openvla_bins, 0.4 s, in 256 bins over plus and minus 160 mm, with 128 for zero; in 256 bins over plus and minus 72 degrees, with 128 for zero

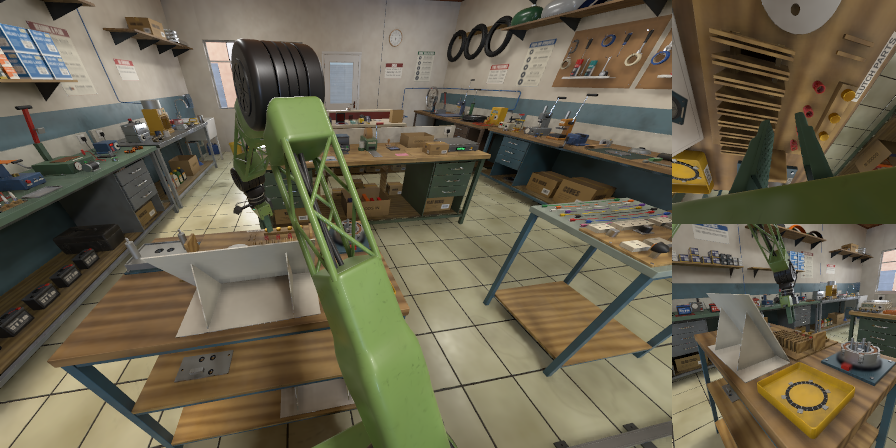R -279 23 928, 12 79 60, -61 -42 67, 29. Base. Head -22 32. Camera 623, 0 -84 -54

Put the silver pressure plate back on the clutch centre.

58 147 120 123 112 125 70 128 128 128 128 128
